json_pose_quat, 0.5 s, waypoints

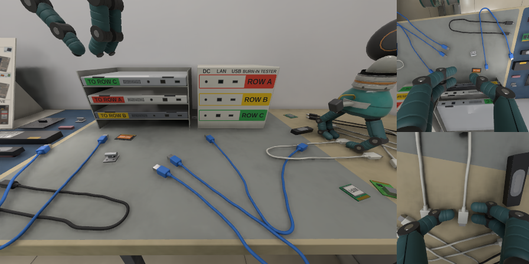R 499 -387 0, 3 -7 -100, 98 21 1, 27, tips 0 -22 129, 12 21 130, -12 21 131. L 413 152 222, 10 -2 -99, 15 99 0, 23, tips 0 21 145, 12 -19 147, -12 -20 147. Base. Head 0 29. Camera 195 0 200, 88 0 -48, 0 -100 0
{"right": {"position": [0.499, -0.387, 0.000], "rotation": [0.031, 0.628, 0.777, -0.018], "gripper": 0.027, "thumb": [0.000, -0.022, 0.129], "index": [0.012, 0.021, 0.130], "middle": [-0.012, 0.021, 0.131]}, "left": {"position": [0.413, 0.152, 0.222], "rotation": [0.051, 0.073, 0.996, -0.005], "gripper": 0.023, "thumb": [0.000, 0.021, 0.145], "index": [0.012, -0.019, 0.147], "middle": [-0.012, -0.020, 0.147]}, "base": [0.000, 0.000, 0.000], "head": [-0.001, 0.498]}

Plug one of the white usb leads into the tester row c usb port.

{"right": {"position": [0.498, -0.387, -0.005], "gripper": 0.023, "thumb": [0.000, -0.018, 0.130], "index": [0.012, 0.019, 0.131], "middle": [-0.012, 0.017, 0.131]}, "left": {"index": [0.012, -0.020, 0.147]}}
